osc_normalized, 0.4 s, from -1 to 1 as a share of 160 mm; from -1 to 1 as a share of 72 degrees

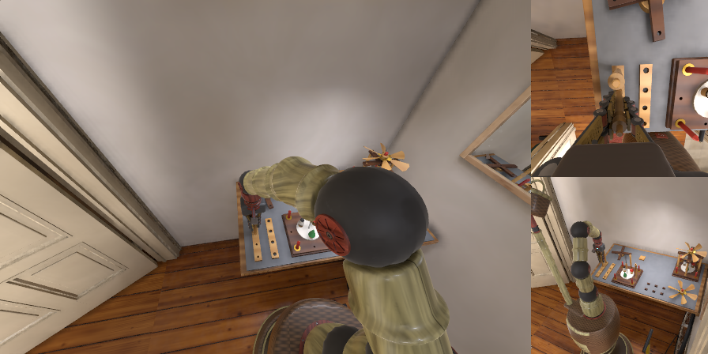R 448 250 112, 0 0 -100, 17 -99 0, 15. Base. Camera 56 196 825, 69 1 -72, 2 -100 0

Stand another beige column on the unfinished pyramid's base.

[-0.003, -0.006, 0.149, -0.001, 0.001, -0.003, 1.00, 0.000, 0.000, 0.000]
